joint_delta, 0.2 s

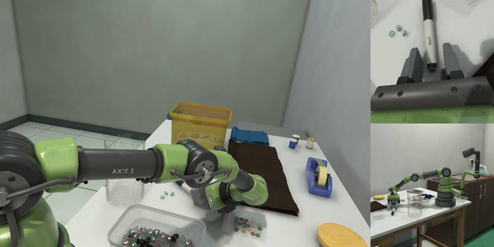R joints 27 95 33 33 89 28, 431 -56 24, 29 78 -55, 94 -34 0, 36. Camera -116 -279 438, 83 44 -35, 49 -87 8

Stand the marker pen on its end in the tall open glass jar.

R506516475497521494500
